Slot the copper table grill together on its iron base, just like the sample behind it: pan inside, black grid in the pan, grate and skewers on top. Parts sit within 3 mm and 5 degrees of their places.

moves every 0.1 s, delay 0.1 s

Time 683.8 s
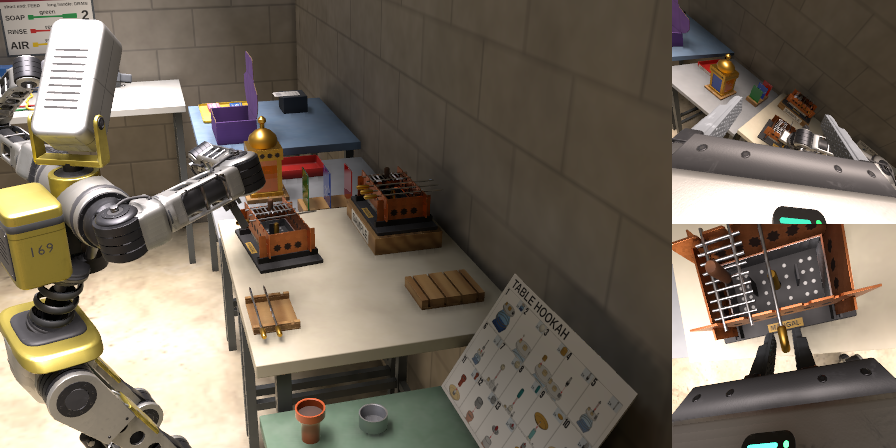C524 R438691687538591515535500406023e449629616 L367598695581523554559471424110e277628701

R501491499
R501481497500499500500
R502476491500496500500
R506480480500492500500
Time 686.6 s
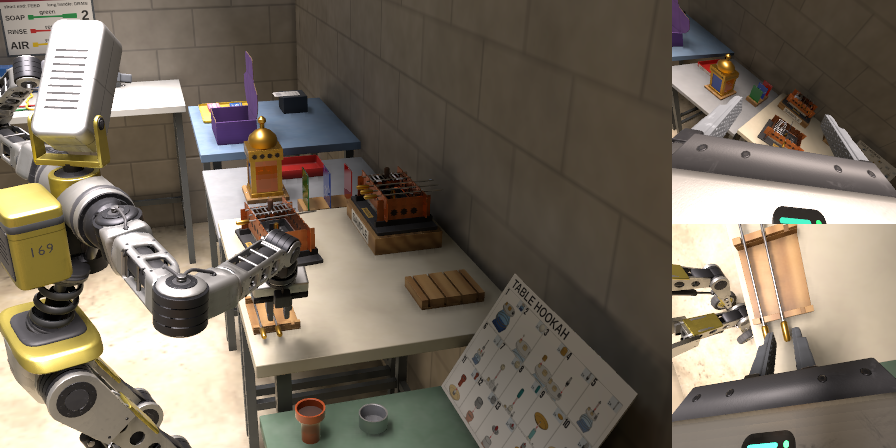C524 R468699583491592538597499524023e438642500 L367598695581523554559471424110e277628700

R500502500
hold
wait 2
R500503501
R500507501
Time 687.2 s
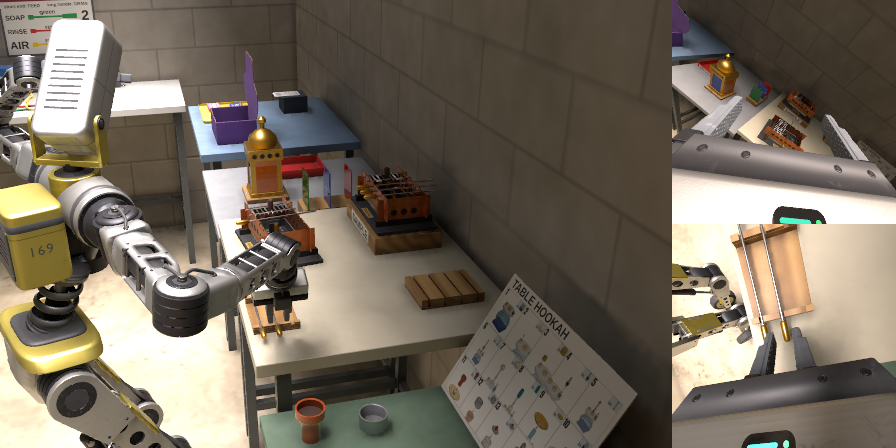C524 R468700583491592538597499524023e438642500 L367598695581523554559471424110e277628700

R500515501500499500500
R499521501
R499520500
R500515499
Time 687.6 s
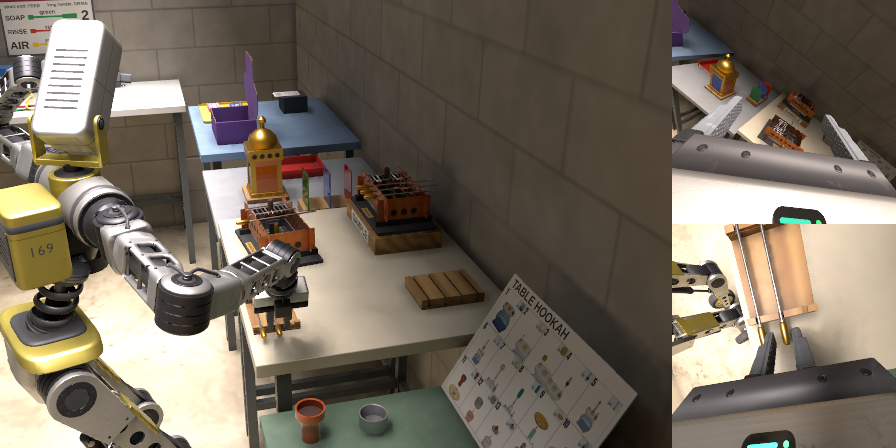C524 R468706584491592537597499525023e439641500 L367598695581523554559471424110e277628700

R501509500
hold
R500501500
R499500500500500500477
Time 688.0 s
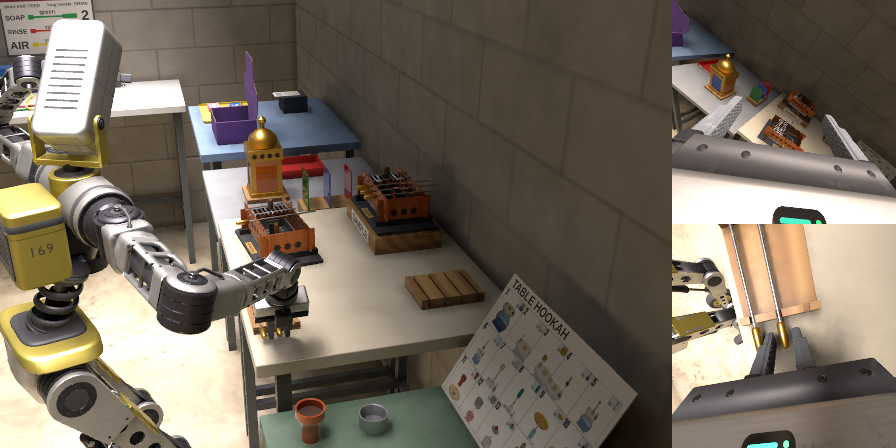C524 R468710584491592537597499525023e440641501 L367598695581523554559471424110e277628700

hold
R500500500
hold
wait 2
R500498500
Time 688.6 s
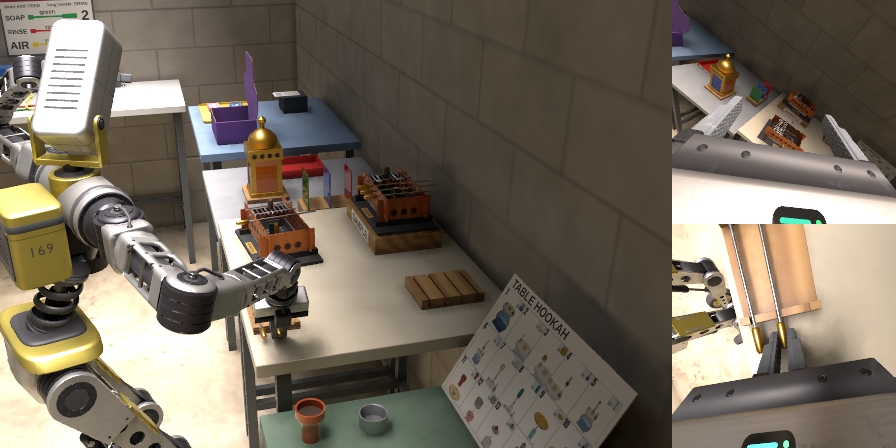C524 R468710584491592537597499525010e440641501 L367598695581523554559471424110e277628700

R500494500
R499483502500501500500
R498473506500503500500
R496468516500507501500
